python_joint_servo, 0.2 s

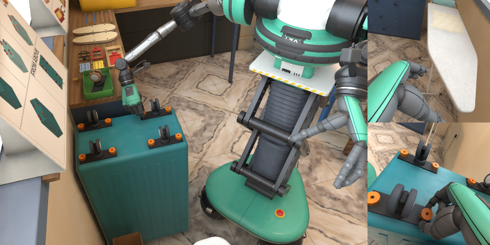R joints -16 60 4 67 112 -68 -83, 289 -503 730, -17 18 -97, 71 70 0, 14, tips 15 27 125, 16 67 126, 6 44 68, -9 40 60, -21 40 55. L joints 70 65 -57 135 -136 97 -34, 483 210 1109, 59 -40 -70, -36 -91 21, 96, tips 15 12 123, 21 -106 124, 4 -106 125, -13 -107 122, -28 -104 102. Torso joints 299. Base. Camera 944 232 1568, -58 -45 -68, -60 80 -2
right.servo_j([-0.281, 1.045, 0.068, 1.164, 1.956, -1.186, -1.449])
right.gripper.move(0.014)
right.move_thumb(0.015, 0.027, 0.125)
right.move_index(0.016, 0.067, 0.126)
right.move_middle(0.006, 0.044, 0.068)
right.move_ring(-0.009, 0.040, 0.060)
right.move_little(-0.021, 0.040, 0.055)
left.servo_j([1.224, 1.142, -1.000, 2.360, -2.377, 1.686, -0.600])
left.gripper.move(0.096)
left.move_thumb(0.015, 0.012, 0.123)
left.move_index(0.021, -0.106, 0.124)
left.move_middle(0.004, -0.106, 0.125)
left.move_ring(-0.013, -0.107, 0.122)
left.move_little(-0.028, -0.104, 0.102)
torso.move(0.299)
base.move(0.000, 0.000, 0.000)

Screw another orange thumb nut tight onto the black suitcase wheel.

right.servo_j([0.129, 1.019, -0.228, 0.951, 1.764, -1.528, -1.798])
right.gripper.move(0.018)
right.move_thumb(0.015, 0.024, 0.124)
right.move_index(0.016, 0.071, 0.125)
right.move_middle(0.006, 0.044, 0.070)
right.move_ring(-0.009, 0.040, 0.062)
right.move_little(-0.021, 0.040, 0.057)
left.servo_j([1.224, 1.143, -1.000, 2.360, -2.376, 1.685, -0.600])
